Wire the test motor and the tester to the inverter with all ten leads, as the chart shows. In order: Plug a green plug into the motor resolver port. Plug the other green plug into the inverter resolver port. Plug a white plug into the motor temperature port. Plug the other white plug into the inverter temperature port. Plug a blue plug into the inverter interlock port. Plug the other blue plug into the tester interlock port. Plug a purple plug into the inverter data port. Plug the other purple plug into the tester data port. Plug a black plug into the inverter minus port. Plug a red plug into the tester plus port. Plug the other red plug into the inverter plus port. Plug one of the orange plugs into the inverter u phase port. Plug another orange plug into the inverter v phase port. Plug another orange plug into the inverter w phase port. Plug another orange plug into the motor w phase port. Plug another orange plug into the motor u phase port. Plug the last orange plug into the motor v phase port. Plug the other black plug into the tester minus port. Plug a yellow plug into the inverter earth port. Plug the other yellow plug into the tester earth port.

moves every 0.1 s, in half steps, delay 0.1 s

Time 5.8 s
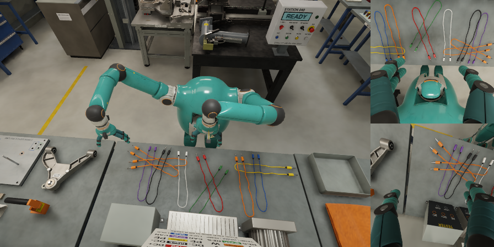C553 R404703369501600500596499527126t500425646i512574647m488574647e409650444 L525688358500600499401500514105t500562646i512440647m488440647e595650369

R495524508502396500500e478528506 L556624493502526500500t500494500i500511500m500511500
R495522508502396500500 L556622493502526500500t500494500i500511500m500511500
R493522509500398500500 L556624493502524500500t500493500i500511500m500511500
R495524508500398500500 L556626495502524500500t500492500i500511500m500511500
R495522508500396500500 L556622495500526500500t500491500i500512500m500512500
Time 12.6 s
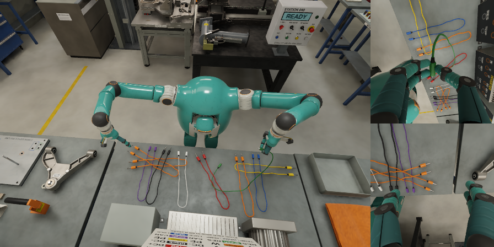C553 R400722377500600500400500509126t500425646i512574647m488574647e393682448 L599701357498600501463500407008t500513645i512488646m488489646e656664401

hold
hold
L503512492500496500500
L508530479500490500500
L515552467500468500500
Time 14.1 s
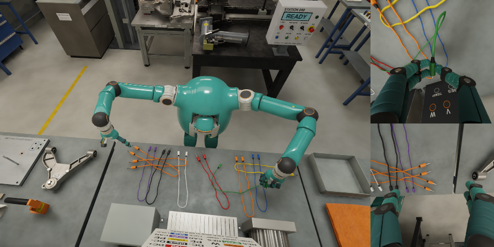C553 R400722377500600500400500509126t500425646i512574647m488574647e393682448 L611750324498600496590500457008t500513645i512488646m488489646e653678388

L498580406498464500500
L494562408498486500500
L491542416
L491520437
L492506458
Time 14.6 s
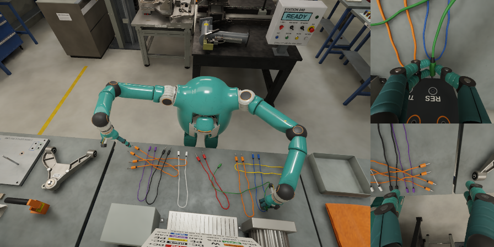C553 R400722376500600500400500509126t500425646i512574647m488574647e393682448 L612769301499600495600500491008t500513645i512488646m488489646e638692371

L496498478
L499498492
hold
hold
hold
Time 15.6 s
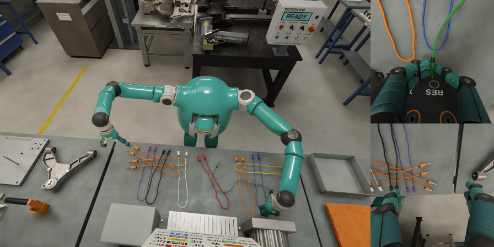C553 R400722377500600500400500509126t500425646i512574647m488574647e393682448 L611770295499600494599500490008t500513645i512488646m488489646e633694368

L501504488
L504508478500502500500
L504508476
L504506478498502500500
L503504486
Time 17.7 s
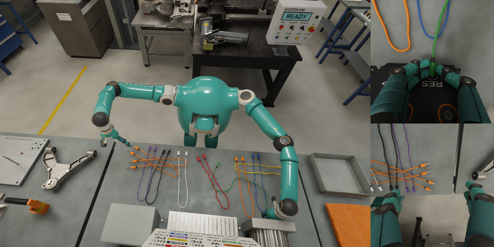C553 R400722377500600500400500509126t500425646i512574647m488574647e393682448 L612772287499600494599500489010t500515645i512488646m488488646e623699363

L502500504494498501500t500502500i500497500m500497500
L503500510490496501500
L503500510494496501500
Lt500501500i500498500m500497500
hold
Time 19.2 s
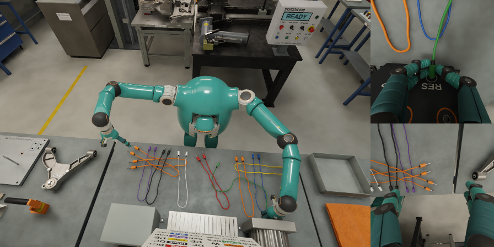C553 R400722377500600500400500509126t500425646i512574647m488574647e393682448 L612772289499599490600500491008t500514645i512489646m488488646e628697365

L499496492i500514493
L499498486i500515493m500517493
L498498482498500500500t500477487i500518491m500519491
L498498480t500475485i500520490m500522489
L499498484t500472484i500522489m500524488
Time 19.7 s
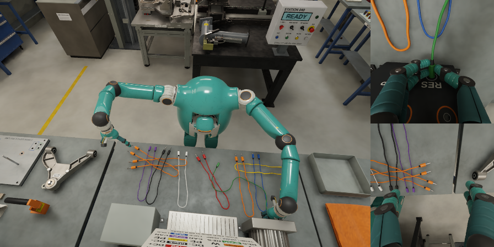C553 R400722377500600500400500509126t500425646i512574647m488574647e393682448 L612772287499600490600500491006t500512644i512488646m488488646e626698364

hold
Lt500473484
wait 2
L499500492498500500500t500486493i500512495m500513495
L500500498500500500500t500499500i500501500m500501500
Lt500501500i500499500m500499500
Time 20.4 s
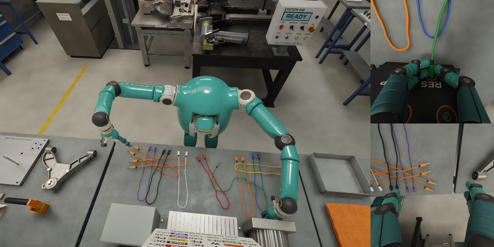C553 R400722377500600500400500509126t500425646i512574647m488574647e393682448 L612772287499600491600500490006t500511644i512488646m488488646e626698364

L500498498t500502500i500497500m500497500
L501486508t500503500i500497500m500497500
L500470520t500503500i500497500m500496500
L494448543t500503500i500497500e547448528
L484436566500504500500t500503500i500497500
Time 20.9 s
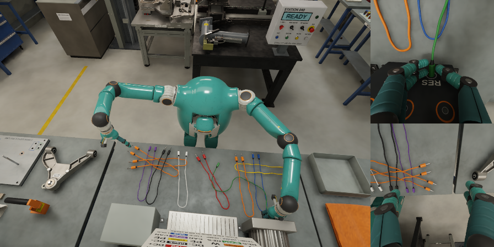C553 R400722376500600500400500509126t500425646i512574647m488574647e393682448 L612769289499600491600500491015t500516645i512484646m488484647e629695366

L465446585502526500500t500503501m500498500
L448466595502554500500
L445482585504580500500t500502501
L448494571504598500500t500501500i500499500
L449504565504606500500
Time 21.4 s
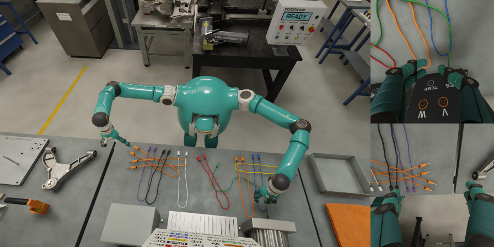C553 R400722377501600500400501509126t500425646i512574647m488574647e393682448 L602757310497600491590499456021t500520646i512482646m488481647e643683377

L449504563502606500500
L451504562502606500500e502496502
L451504562502606498500e496496496
L449504561500604498500e494500495
L447504561500604500500e491502493
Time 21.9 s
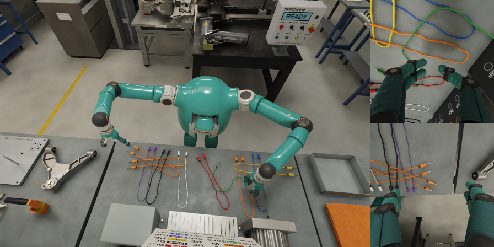C553 R400722377501600500400500509126t500425646i512574647m488574647e393683448 L589758328494600499512500401022t500520645i512481646m488481647e645683378

L449506563502606498500e489502489
L451506562500606498500e485504485
L449506563498604500500e483504483
L451508562498604500500e478504482
L451512562500606500500
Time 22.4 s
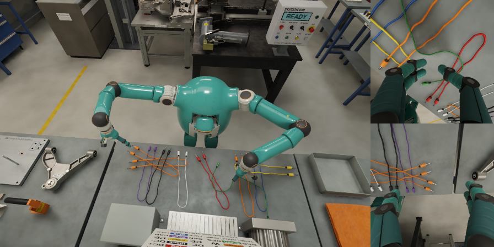C553 R400722377500600500400500509126t500425646i512574647m488574647e393683448 L575760345497600503423499436022t500520645i512481646m488481647e641684375

L453514562498604500500
L455522564498604500500
L457528564498602500500e464516475
L459540564500582500500e460522473
L463550563500558502500e460532473
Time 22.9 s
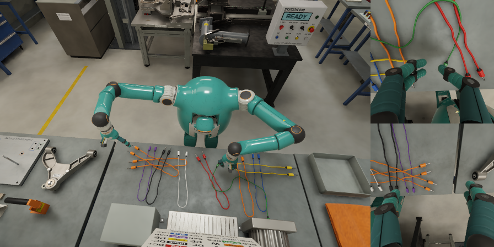C553 R400722377500600500400500509126t500425646i512574647m488574647e393683448 L562765362501600502404500528022t500520645i512481646m488481647e633687368

L474546550500532502500e470532480
L484530529
R500498500 L493514513
L499508506
hold
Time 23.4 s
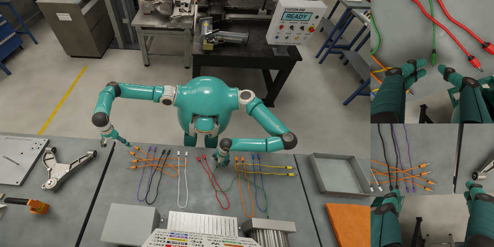C553 R400722377500600500400500509126t500425646i512574647m488574647e393683448 L556774373501600501416500554022t500520645i512481646m488481647e626694364

L500500500
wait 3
L496512496i500501500m500501500
L491524493500498500500
L491532493
L494534495
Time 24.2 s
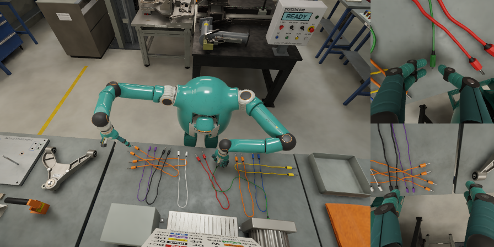C553 R400722377500600500400500509126t500425646i512574647m488574647e393683448 L555777372501600502415500553022t500520645i512481646m488481647e625696363

L496530498
L498522500
hold
hold
L500504500t500496500i500503500m500504500
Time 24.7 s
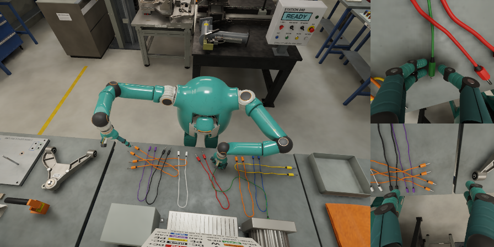C553 R400722377500600500400500509126t500425646i512574647m488574647e393683448 L554783371501600501415500553021t500520645i512482646m488482647e623700363

L500506500t500495500i500504500m500505500
Lm500505500
L502508500t500495500i500504500m500505500
Lt500495500i500504500m500505500
L504506500m500505500
L504504500t500499500i500499500m500501500
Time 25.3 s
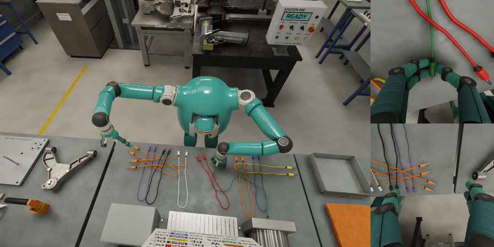C553 R400722377501600500400501509126t500425646i512574647m488574647e393683448 L553783371500600501415499553011t500515646i512486646m488488647e623700363

L504502500t500493497i500503499m500504498
L502498500t500488494i500508497m500508496
L502492500t500485493i500511496m500511495
L500476500
L500462498i500511496
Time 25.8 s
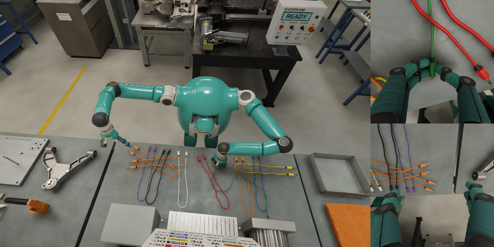C553 R400722377500600500400500509126t500425646i512574647m488574647e393683448 L554783371501600502415500553008t500513645i512487646m488489646e623700363

L499450494500496498500
L499442494500490498500
L499436494500476500500
L499436494502458500500e507454507
L499430492502434498500
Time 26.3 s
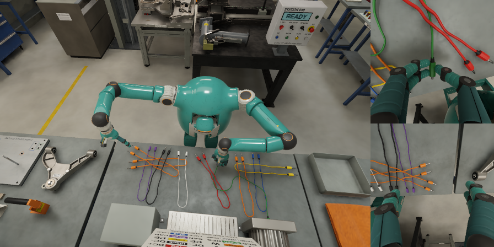C553 R400722377501600500400500509126t500425646i512574647m488574647e393683448 L554769370501600501411500545008t500513645i512487646m488489646e625692364

L497422492502414498500
L499416490502402498500
L499414486502398498500
L494420474502396498500e499446514
L486432459502396498500e491452509
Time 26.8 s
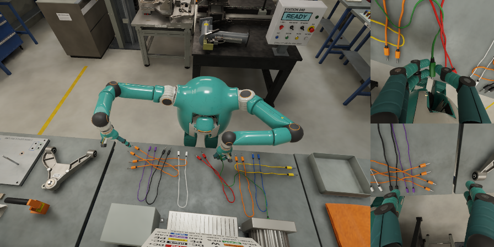C553 R400722377500600500400500509126t500425646i512574647m488574647e393683448 L554747368500600503405501467008t500513645i512487646m488489646e627678367

L479464442502396498500e482474498
L474500428502396500500i500506498m500513495e475498488
L473528424502396500500t500491496i500502499e472510482
L476544428502396500500e470516482
L476554434500396502500
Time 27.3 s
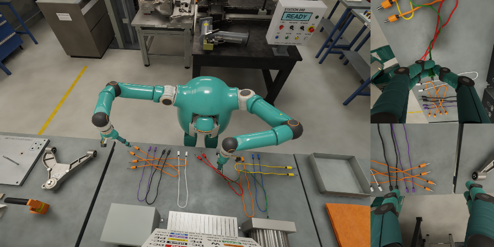C553 R400722377500600500400500509126t500425646i512574647m488574647e393683448 L548741352497600504475503403000t500510643i512497643m488488647e622673366

L474550434498396502500
L476556436500396500500t500491497m500515494
L476554434500396500500
L478552434498396502500
L478552430498398502500
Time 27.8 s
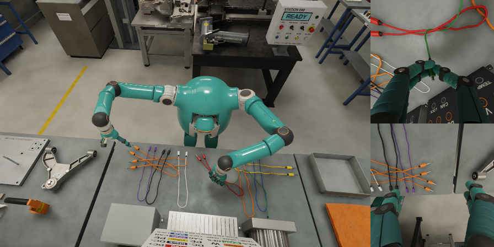C553 R400722377500600500400500509126t500425646i512574647m488574647e393682448 L541755333494600500566504425000t500510644i512498642m488488647e612680361

L479556419498408502500
L482560407498422500500t500490496i500501500m500516493
L486552403498454500500
L488538407
L492520430
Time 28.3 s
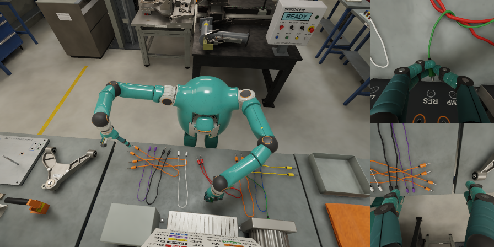C553 R400722377500600500400500509126t500425646i512574647m488574647e393682448 L537770310495600495599504490000t500510644i512498642m488488647e596692356

L496506456
L498500478
L497500492
L500500496498500500500
hold
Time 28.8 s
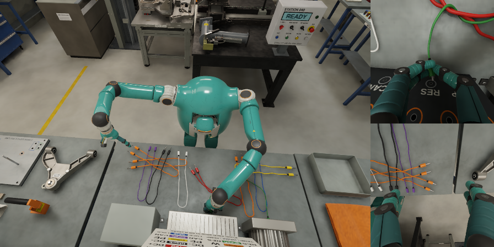C553 R400722377500600500400500509126t500425646i512574647m488574647e393682448 L536773299495600495599504491000t500509644i512498642m488488647e587697356

L500500500498500500500
hold
hold
hold
hold
hold
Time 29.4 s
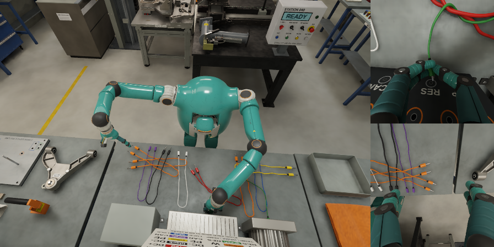C553 R400722377500600500400500509126t500425646i512574647m488574647e393682448 L535773299495600493599504491000t500510644i512498642m488488647e587697356

hold
hold
Lt500491496m500517493
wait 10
Lm500518492
hold
hold
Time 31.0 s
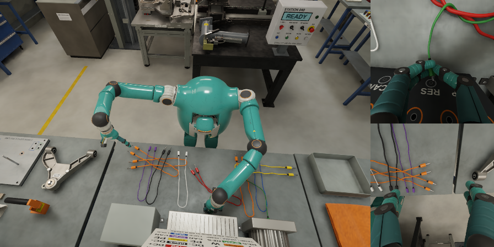C553 R400722377500600500400500509126t500425646i512574647m488574647e393682448 L536773299495600493599504491000t500510645i512498642m488488647e587697356

hold
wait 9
L500500498494506501500
L500500496486512501500
L500500496484514501500
L500500496484512501500
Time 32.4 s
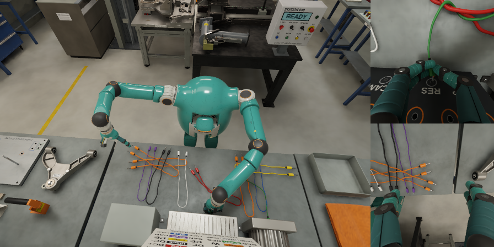C553 R400722377500600500400500509126t500425646i512574647m488574647e393682448 L535773299495599489599504486000t500510645i512498642m488488647e590696356

L500500496484512499500
L500500496484512499500
L499500494490508501500t500492497m500519491
L499500494
L499500492
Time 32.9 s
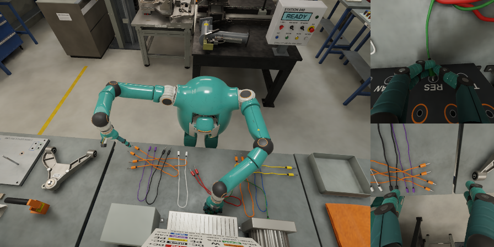C553 R400722377501600500400500509126t500425646i512574647m488574647e393682448 L535773297492597476597502475000t500510645i512498642m488488647e594694356

L499500492
L499500490
L499500490
L499500490
L497500490
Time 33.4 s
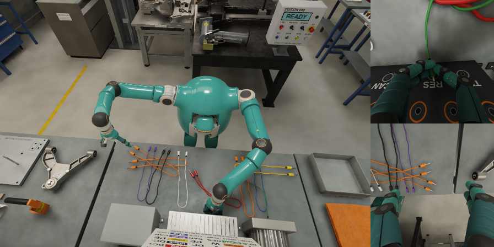C553 R400722377500600500400500509126t500425646i512574647m488574647e393682448 L535773295492597477597502475000t500511645i512498642m488489646e593695356

hold
L500500498
hold
hold
hold
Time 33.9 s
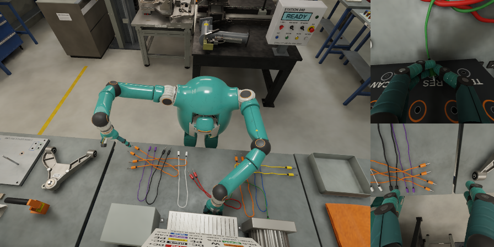C553 R400722377500600500400500509126t500425646i512574647m488574647e393682448 L535773294492597477597502475000t500511645i512498642m488489646e592696356

hold
hold
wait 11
Lt500495498m500509496
L500500500t500499500m500501500
Lt500501500i500498500m500499500
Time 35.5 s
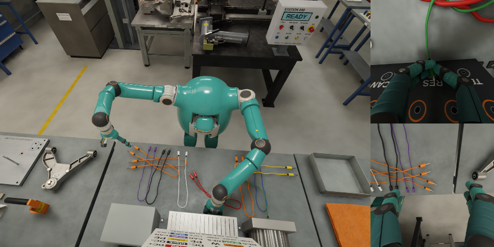C553 R400722377500600500400500509126t500425646i512574647m488574647e393682448 L535773294492597476597502475001t500511645i512498642m488489646e592696356

L500498500504498500500t500503500i500497500m500498500
L500498502516484499500t500504499i500495500m500497499
L501498506526472498500t500506500i500492502m500495500
L499500506520478498500t500505500i500489503m500495500
L498500502508492499500i500490503m500497500
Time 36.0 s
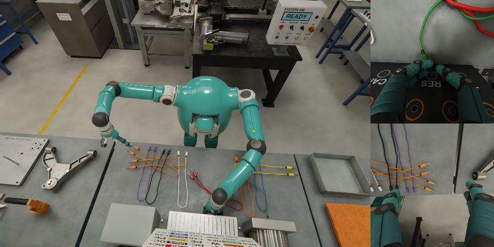C553 R400722377500600500400500509126t500425646i512574647m488574647e393682448 L535773295495599488599503489012t500517645i512492643m488484646e587697356

Lt500501500m500499500
Li500496502
hold
L500500500t500496500i500501501m500503500
Lt500495500i500504500m500505500
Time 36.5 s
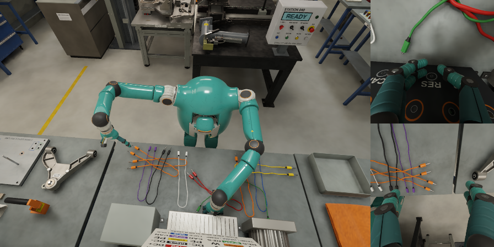C553 R400722377500600500400500509126t500425646i512574647m488574647e393682448 L535773295496599489599503490019t500519646i512483647m488482647e585698356

L500502500t500495500i500505500m500505500
Lt500495500i500505500m500505500
L500502500t500495500i500505500m500505500
Lt500495500i500505500m500505500
Lt500495500i500505500m500505500
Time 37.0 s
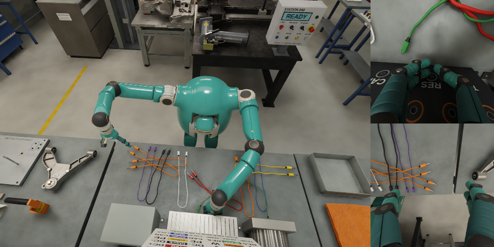C553 R400722377500600500400500509126t500425646i512574647m488574647e393682448 L535773295496599489599503490004t500511646i512490647m488489647e585698356

Lt500495500i500505500m500505500
L500500498t500497499i500502499m500502499
L499500494t500488494i500509496m500509496
L499500490t500478487i500517491m500517491
L499500488t500475484i500520489m500520489
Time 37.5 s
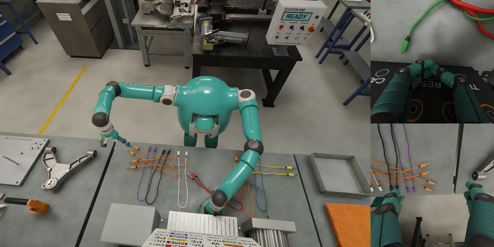C553 R400722377500600500400500509126t500425646i512574647m488574647e393682448 L535773294496599489599503490000t500503644i512496645m488496645e584698356

L499500490t500483490i500514493m500514493
L499500492t500491494i500508496m500508496
Lt500497498i500503499m500503499
L501500492t500503501i500498501m500498501
hold
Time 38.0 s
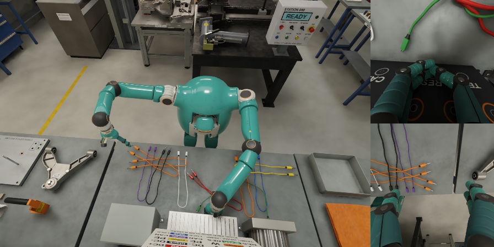C553 R400722377500600500400500509126t500425646i512574647m488574647e393682448 L535773293496599490599503490000t500503643i512497645m488497645e582699357

Lt500501500m500498501
Lm500498501
Lt500501500
L500500496t500504500i500497500m500495501
L500498500500500500500t500511501i500490501m500488502
Lt500515501i500486501m500484502
L500496500t500513501i500488501m500485502
